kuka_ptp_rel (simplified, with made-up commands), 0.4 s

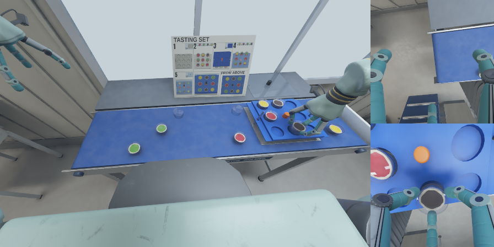R joints 100 89 -97 111 -126 113 -63, 349 -504 86, 0 0 -100, -67 -74 0, 49, tips 0 -32 146, 28 16 146, -29 16 146. L joints 125 53 -112 68 -120 130 -101, 520 457 271, 0 0 -100, 39 -92 0, 142, tips 0 82 147, 71 -41 147, -71 -41 147. Torso joints 362. Base. Camera 97 -6 507, 58 -5 -81, -8 -100 0

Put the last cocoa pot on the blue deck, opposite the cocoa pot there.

R: PTP_REL {A1 -1.15, A2 -0.03, A3 -0.61, A4 0.11, A5 0.56, A6 -2.35, A7 1.33}
R: GRIP(33.4)
